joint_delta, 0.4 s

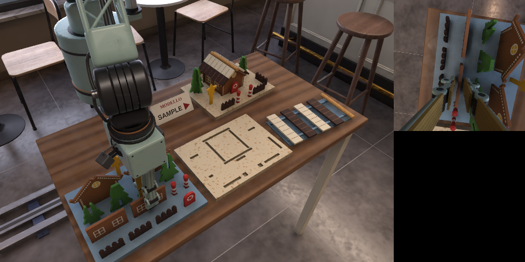R joints 13 48 92 0 41 -104, 860 -187 71, 0 0 -100, -100 -1 0, 22. Torso joints 152. Base. Camera 1289 -323 723, -59 40 -70, 57 82 -1

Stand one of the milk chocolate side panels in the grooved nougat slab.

R500502502500494499500 B500500500
